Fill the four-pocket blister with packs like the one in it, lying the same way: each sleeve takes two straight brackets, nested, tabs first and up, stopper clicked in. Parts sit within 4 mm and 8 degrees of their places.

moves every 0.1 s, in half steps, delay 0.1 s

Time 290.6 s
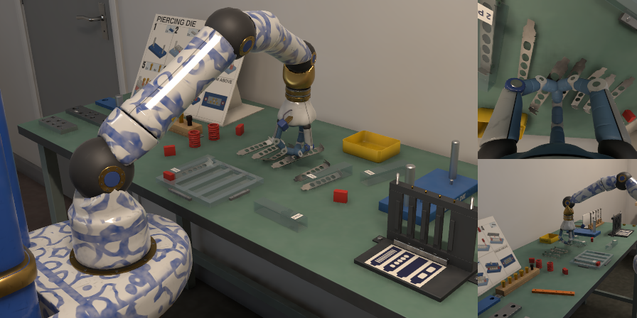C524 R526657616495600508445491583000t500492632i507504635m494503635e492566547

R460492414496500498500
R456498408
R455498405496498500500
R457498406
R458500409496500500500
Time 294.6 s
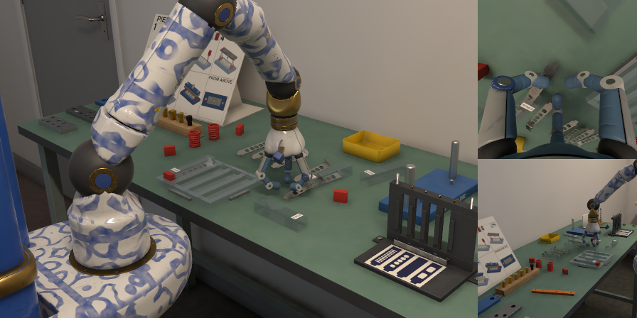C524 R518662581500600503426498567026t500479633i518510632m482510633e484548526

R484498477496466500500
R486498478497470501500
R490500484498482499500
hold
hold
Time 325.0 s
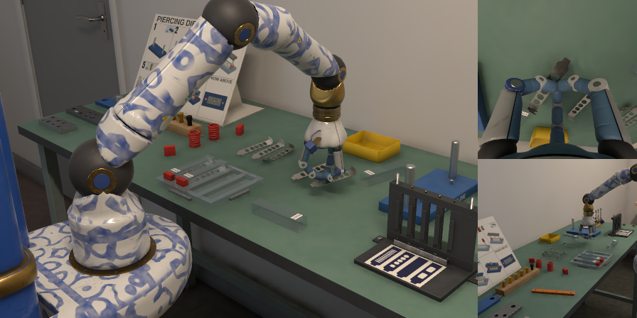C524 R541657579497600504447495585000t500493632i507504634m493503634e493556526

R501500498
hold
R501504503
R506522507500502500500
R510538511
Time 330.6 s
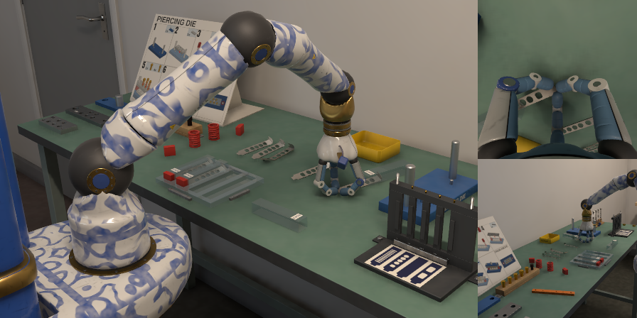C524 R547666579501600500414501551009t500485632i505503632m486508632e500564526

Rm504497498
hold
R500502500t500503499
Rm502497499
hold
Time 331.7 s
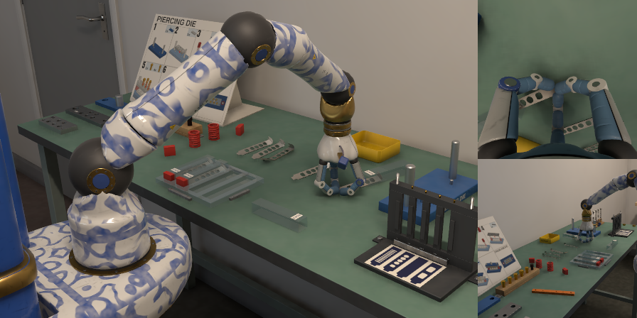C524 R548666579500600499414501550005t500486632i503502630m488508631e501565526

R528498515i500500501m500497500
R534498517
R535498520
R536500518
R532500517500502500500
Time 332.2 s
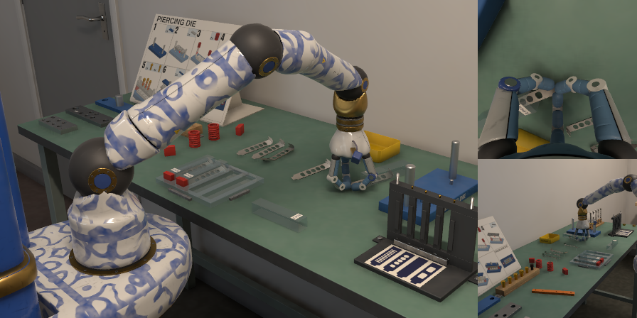C524 R555666584500600499413500550006t500486633i504502631m488508632e504571530

R519500511
hold
R502500501501500498500
hold
hold
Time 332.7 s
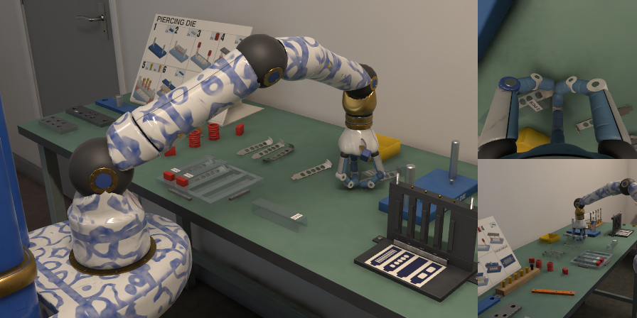C524 R560666586500600499414500550006t500486633i504502631m488508632e506576532

R502496496500496500500
R502496495500494500500
hold
R501500498500498500500
hold
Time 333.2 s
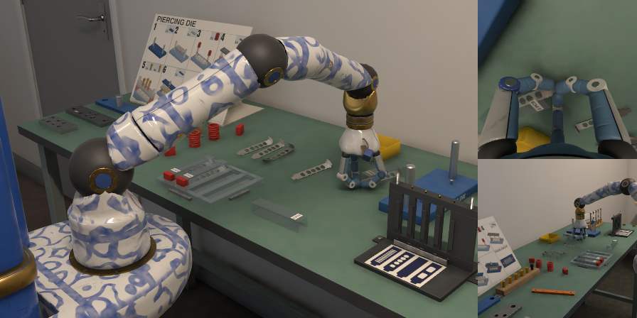C524 R560665585500600499412500548006t500486633i504502631m488508632e506575532

hold
Rt500502499m500498500
Rt500501500m500499500
Rt500499500m499500500
Ri501501500m499501500
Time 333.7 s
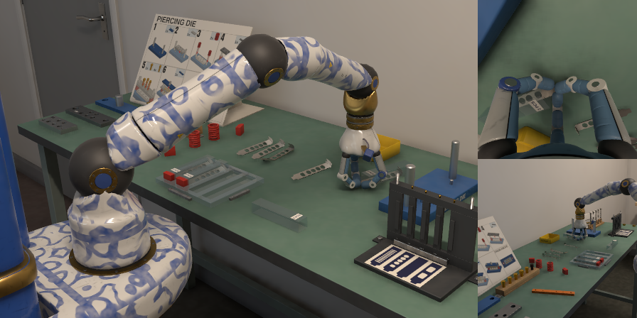C524 R560666585500600499412500547006t500486633i504502631m487507632e506576532

Rt500498500i502501500m498501500
Rt500497500i503502500m498502500
Ri504502501m498501500
Rt500499499i508504501m499500500
Ri508504501m501499500
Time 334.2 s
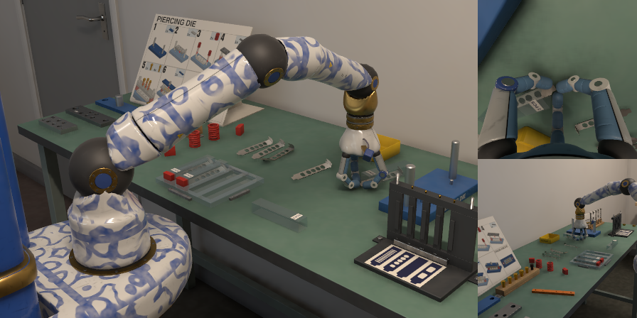C524 R560666585500600499412500547013t500483633i507504631m485509632e506576532

Ri506504501
Rt500501500
hold
R498498499
R495494498
R493486497
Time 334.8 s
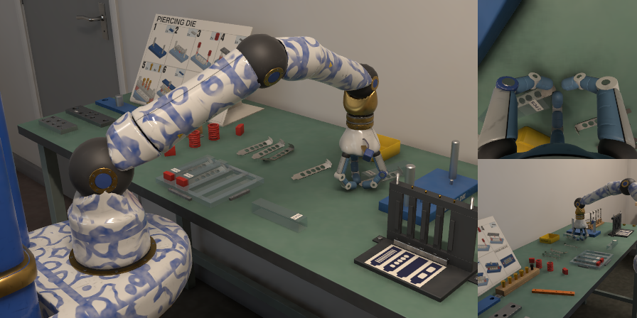C524 R560665585500600499412500547016t500484632i514508632m486508632e506575532

R488462501503502499500
R482442510506506496500
R458454525511514490500
R434480538517522486500
R420492545521524483500
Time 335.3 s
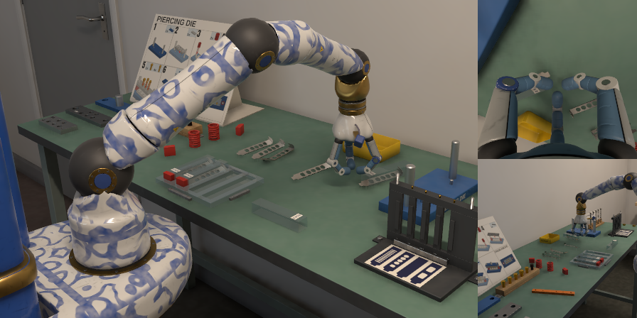C524 R557657586503600503414501550016t500484632i514508632m486508632e500566529

R420494545523526484500
R420494545524526485500
R426494543524522487500
R453496527515514491500
hold
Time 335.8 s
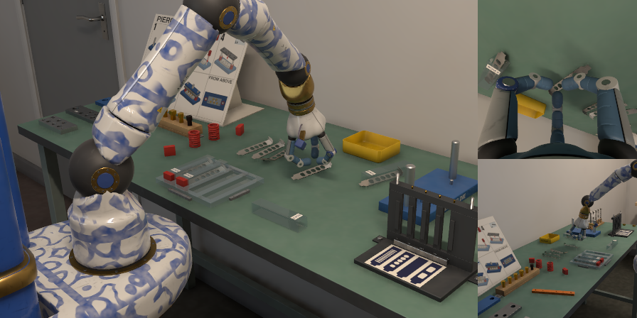C524 R537655599520596519428501569016t500484632i514508632m486508632e484549531

R500500500502500501500
hold
hold
R500510511495504511500
R498520519489508524500
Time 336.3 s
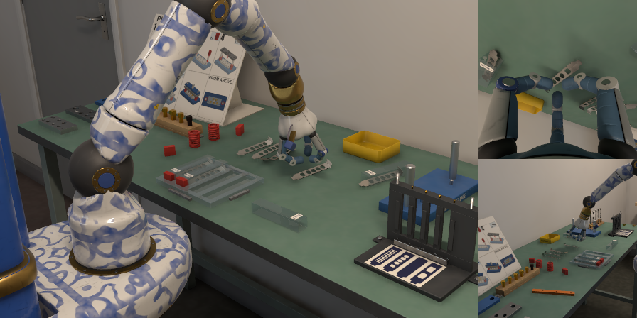C524 R533654601524594523431500572016t500484632i514508632m486508632e482548531

R496526523486510527500
R495526522486510527500
R495526522488508527500
R495526520488508526500
R496528514493506516500
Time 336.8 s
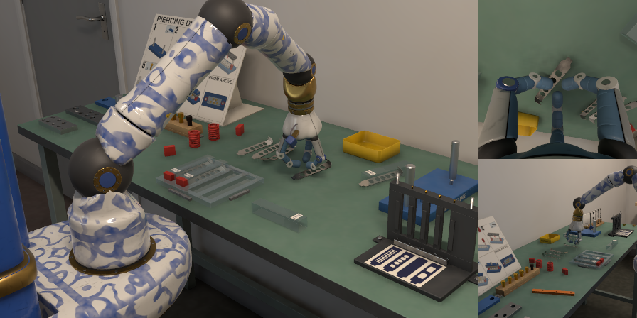C524 R531660605505599512437494577016t500484632i514508632m486508632e492560538

R498526505497504507500
R499516502
hold
hold
Rt500501502i498499501m502499501
Rt500503502i496498501m504498501
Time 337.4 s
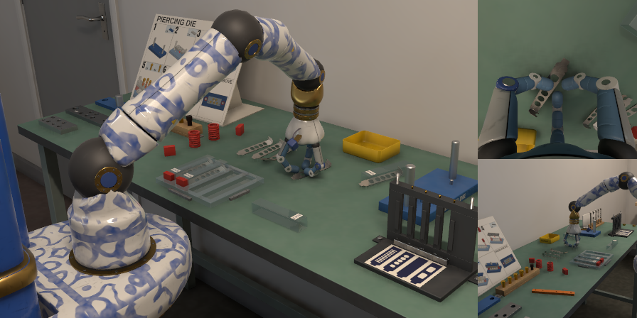C524 R530665608495600507441491580016t500485631i514508632m486508632e496566542

R500500500m504498500
Rt500503502i495497500m505497500
Rt500503501i495497500m505497500
Rt500504501
R500502500t500504500i495496499m505497499
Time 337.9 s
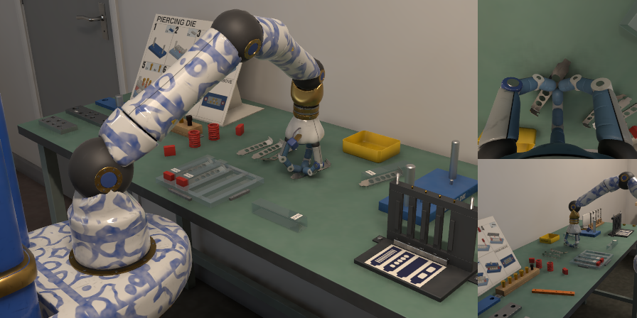C524 R530665608495600507441491580006t500489632i509506633m491506633e495566542

R500502500t500504500m504497499
R500500500t500504501
Rt500504501
Rt500501499i495496496m505497496
Rt500502498i493495495m507495495
hold
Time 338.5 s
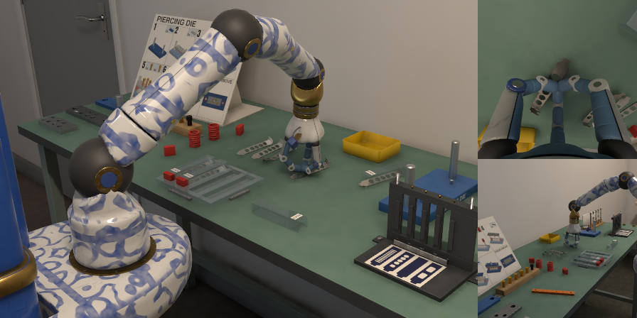C524 R530664608495600507441491580000t500494632i507505635m493505635e495566542

R501500498
hold
hold
hold
R500496500
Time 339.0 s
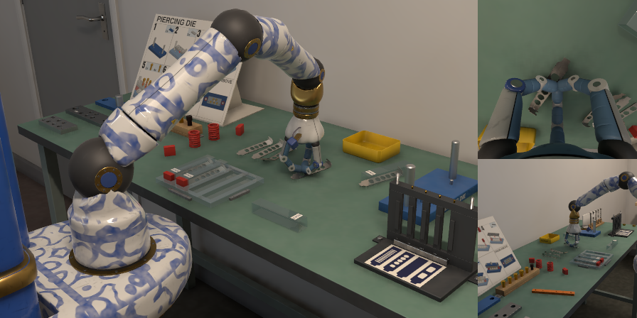C524 R530665608495600507441491580000t500493632i506504634m493504634e495566541

R500490500
R500484500
R500478500
R500474500
R500474500
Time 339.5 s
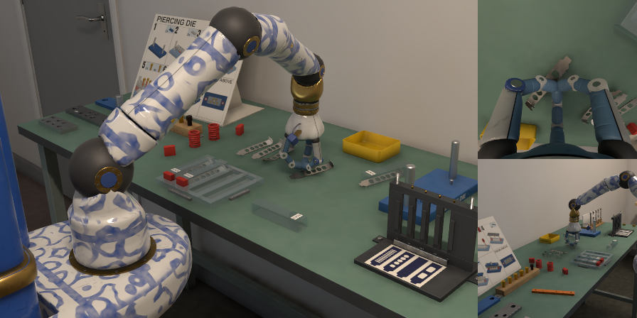C524 R530662608495600507441491580000t500493632i506504634m493503634e495564541

R500484500499500502500
hold
hold
hold
R501490492504504491500
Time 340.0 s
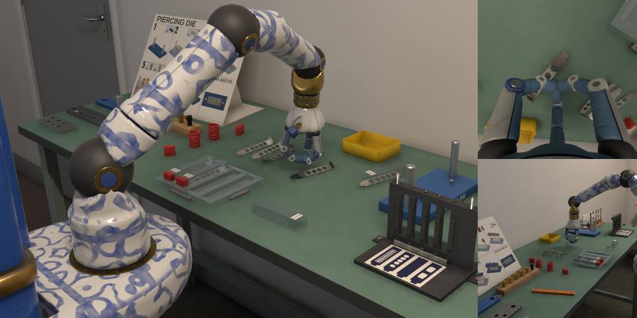C524 R530658608494600507441491580000t500493632i506504634m493503634e494563540

R502482486511510481500t500500499i497498496m503499496
R502482481515514476500t500495500i503502498m497502498
R505490480516514474500t500492500i507504498m493505498
R505494478516514474500t500492501i508505500
R503494479517514477500
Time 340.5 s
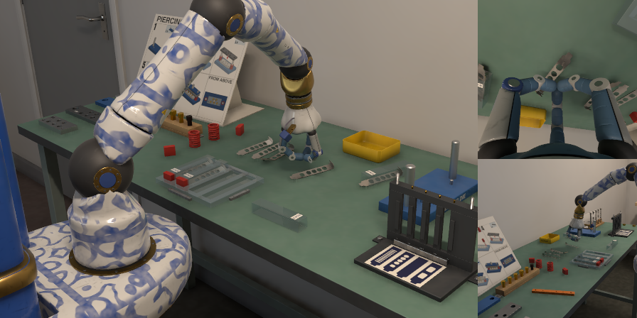C524 R531656605508599515446492584002t500490632i507504633m492504633e487553535

R501496487511508485500
hold
R500500500
hold
R499502502499500502500
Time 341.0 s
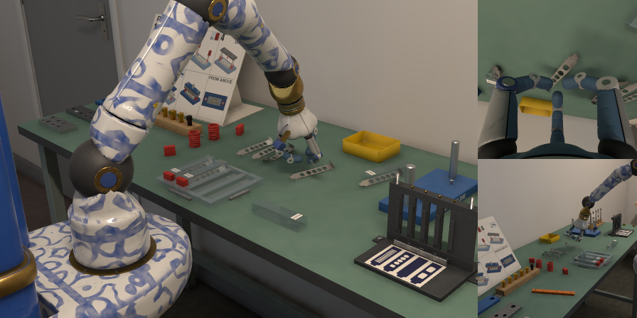C524 R532655602523595523451491587017t500483633i515508633m486508632e481548533

R500514511492500512500
R498526519486500527500
R497532525483500534500
R496532523483500532500
R494534517487500523500
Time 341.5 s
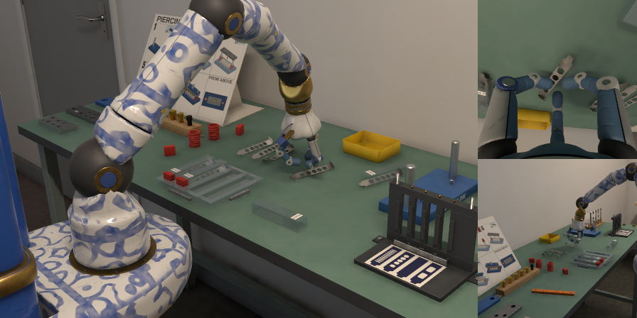C524 R532658604511598516452491587017t500483633i515509633m486508632e489556537

R498534510492500514500
R498522504
hold
Ri500500499m499500500
hold
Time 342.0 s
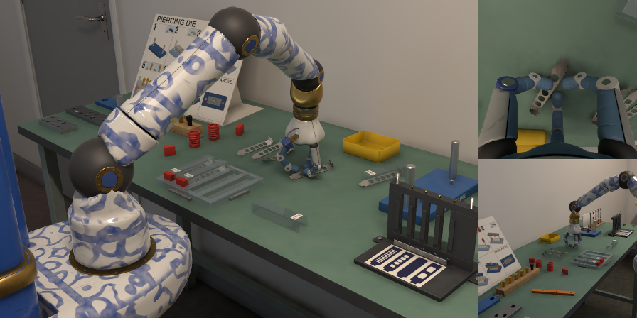C524 R531665607496600508454491588017t500484632i515509633m486508632e494565542

Rt500502501i497498499m502499500
Rt500504501i496497500m504498500
R500500500
R500500500t500503501i496498500m504498500
Rt500503501i496498500m504497500
Rt500504501i496497500m504497500
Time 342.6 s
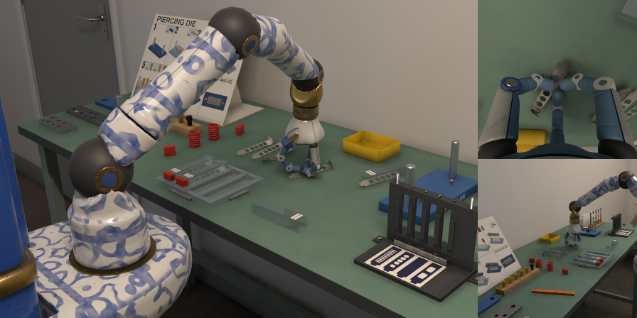C524 R531665608496600508454491588009t500488632i511506633m489507633e494565542

R500500500i496497500m504497500
Rt500504501i495497500m505497500
Rt500504501i495496499m505496499
Rt500504501i496497499
R501502498t500502499i495496496m505496496
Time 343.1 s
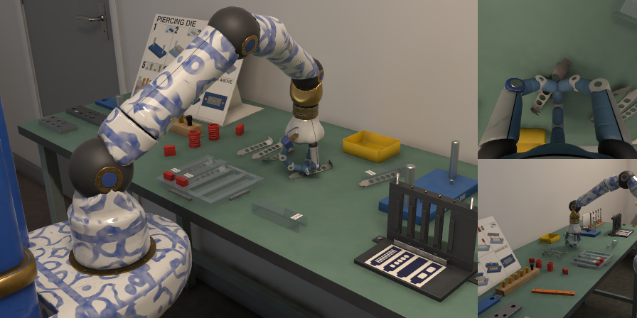C524 R530665608496600508454491588000t500493632i507505634m493505634e494565542

R501502498t500503498i494495495m506495495
R501500498
Rm506495495
hold
hold
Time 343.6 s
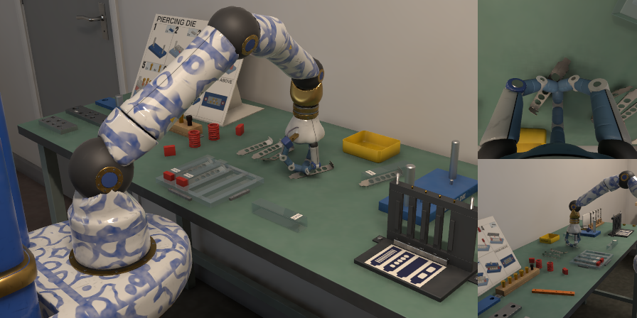C524 R531665607496600508454491588000t500494632i507505634m493505634e494565542

R500494500
R500490500
R500484500
R500480500
R500476500
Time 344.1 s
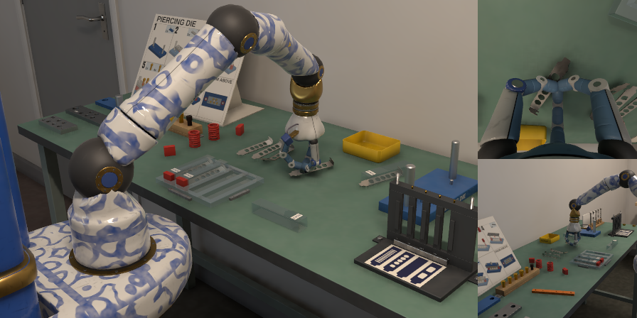C524 R531662607496600508454491588000t500494632i507504634m493504634e494564542

R498474499
R500482500
hold
hold
hold
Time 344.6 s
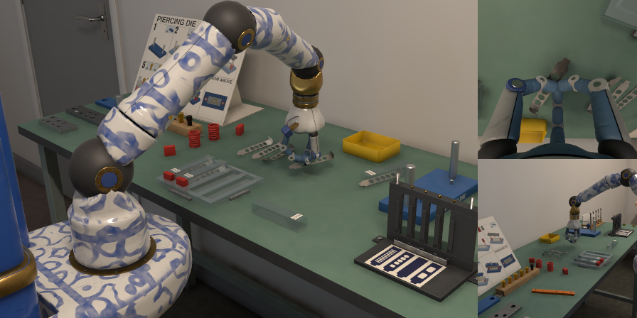C524 R531658607496600508454491588000t500494632i507504634m493504634e492562541

R512498464500498500500
R527496426498496499500
R532496409496496498500
R531496413
R531496413496498500500
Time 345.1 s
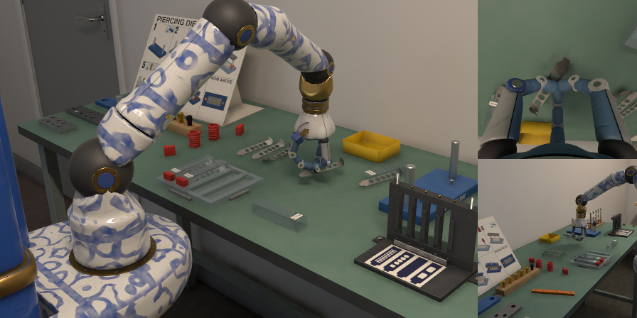C524 R535658595497600507452493587000t500494632i507504634m493504634e493559534

R529496417496496498500
R517498448
R506498483
R501500498497500501500
hold
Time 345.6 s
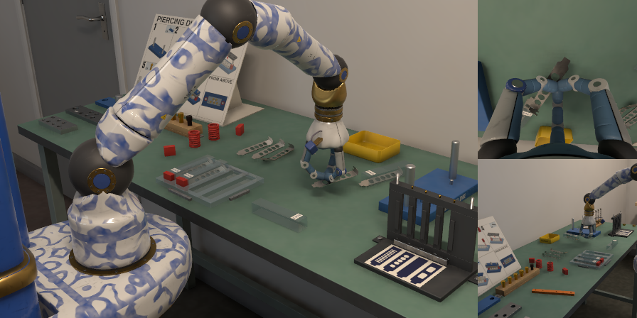C524 R541657579498600505450495586000t500494632i507504634m493504634e493555525

hold
R505522509498506499500
R512542517498510499500
R519534515501508498500
R521514507501504498500
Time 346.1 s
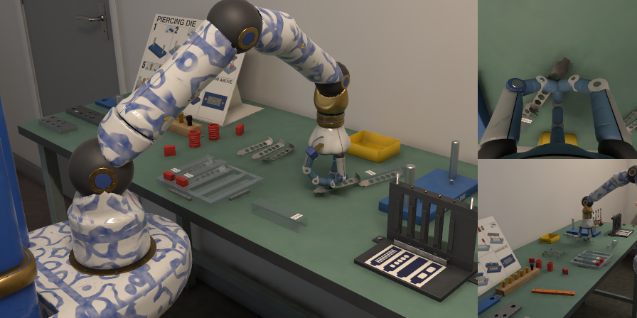C524 R542661581498600503453496588000t500494632i507504634m493504634e495559528

R518502504
R516502507
R525500513
R534500517
R543500522
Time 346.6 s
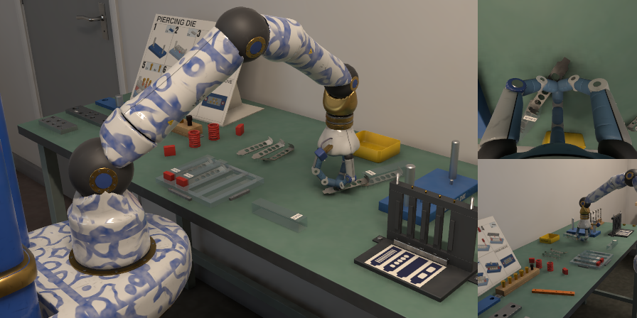C524 R548663583498600504455496589000t500494632i507504634m493504634e498563530

R547500521
R531502514502500496500
R511504505502500495500
hold
hold
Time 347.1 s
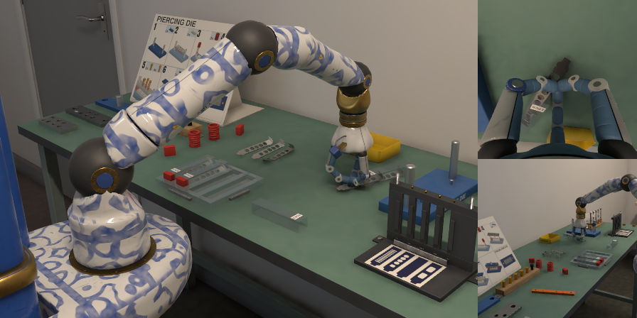C524 R556664588500600505455496589000t500494632i507504634m493504634e502570534

R500500500501500498500
hold
hold
R499500502
R498498504t500498500i498499497m502498497
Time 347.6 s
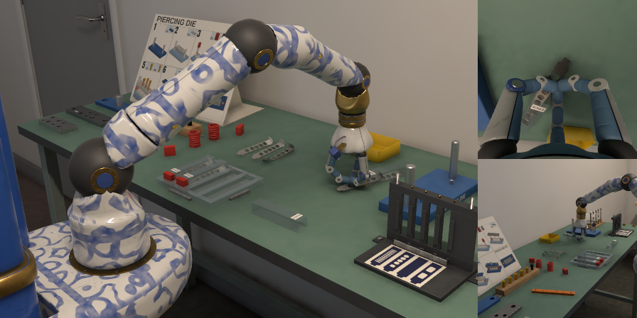C524 R556664587501600505455496589000t500494632i507504634m493504634e501569533

R498496505t500491501i506503498m494503498
R497496507t500486501i511506498m489506498
R498494505
R497492503499498502500t500493500
R490494493497486501500m496502501
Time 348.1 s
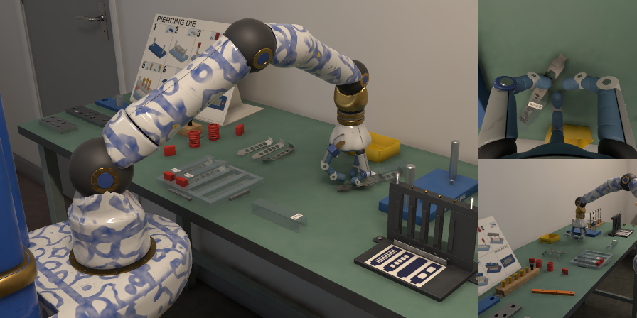C524 R556663589501600505455496589019t500481633i515508632m486508632e501569534

R483498484498472499500
R479498478496466498500
R479498478496466500500
R480498480496466500500
R481500478496466500500
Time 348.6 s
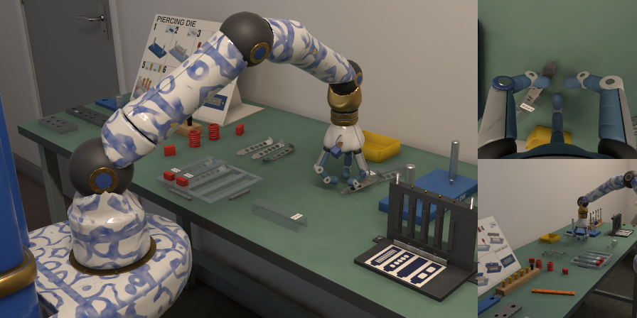C524 R552662585501600503435498576026t500479633i518510632m482510633e500565531

R479498478497466501500
R480498480497468503500
R488498488497480501500
hold
R500500500
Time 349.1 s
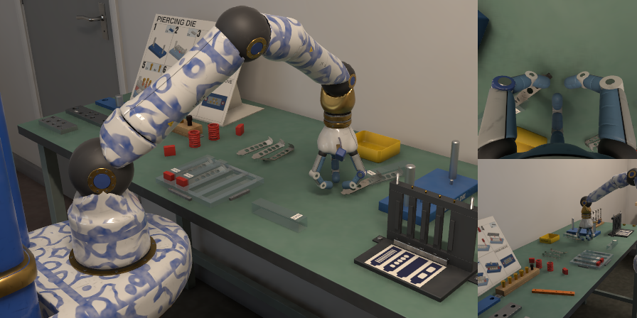C524 R547662580500600500417500555026t500479633i518510632m482510633e498562527

hold
R501502498500498500500
R505508489500488500500
R511514481500478500500
R511520481500478500500
R507520485500484500500
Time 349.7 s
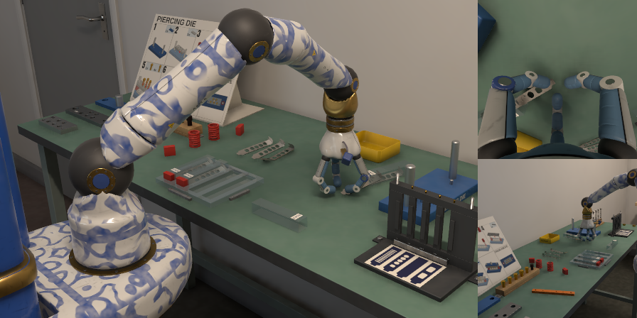C524 R548664578500600500412500548026t500479633i518510632m482510633e499563525

R502514495500490500500
hold
hold
Rt500503500i498499500m502499500
Rt500505500i496498500m504498500
Rt500505500
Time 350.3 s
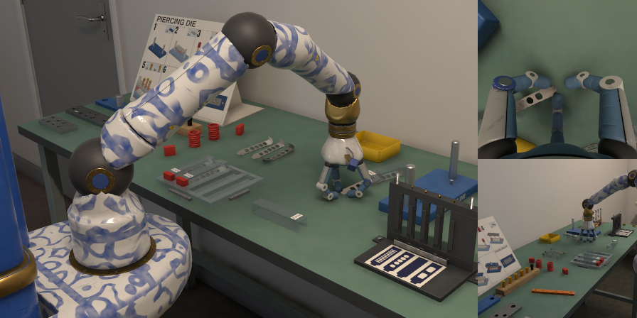C524 R549666576500600500409500541025t500480633i517510632m482510632e501564524

Rt500504500i496498500m504498500
Rt500504500i496498500m504498500
Rt500501500i496498500m504498500
Rt500498500i496498500m499500500
Ri496498500
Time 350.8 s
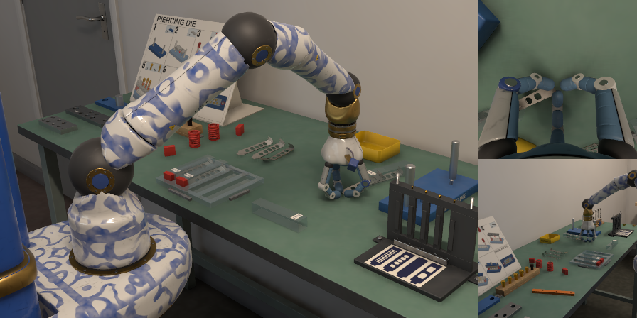C524 R549666576500600500409500541012t500486632i511507632m488507632e501564524

Ri496498500
Ri496498501
Ri497498501
R500502500i496497501
Rt500502499i499499498m502499499
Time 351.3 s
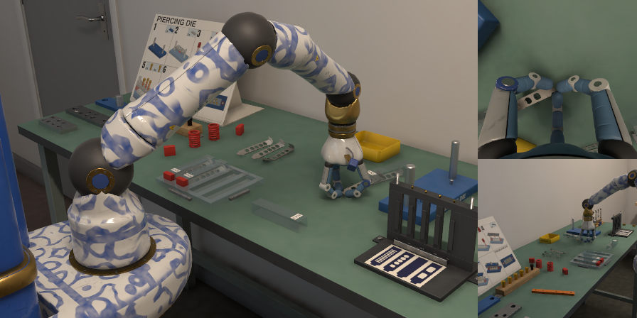C524 R549666576500600500409500541010t500483632i506504632m486508632e501564524

Rt500504498i498498497m505497497
Ri498499497
Rm504498499
Rt500502500
Ri500500501m500499501
